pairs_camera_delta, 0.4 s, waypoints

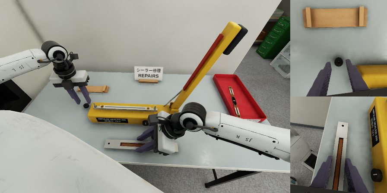R -20 189 494, -56 53 64, 6 -74 67, 35. L -303 21 614, 0 66 75, 100 -6 5, 40. Base. Head 29 48. Camera 521, 0 -66 -75

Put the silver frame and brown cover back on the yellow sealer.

R: position x=-14 y=-66 z=-34 rotation rx=+0.0 ry=+0.0 rz=+0.1 grip=-10 | L: position x=+0 y=+0 z=+0 | head pan=-0.1 tilt=+0.0
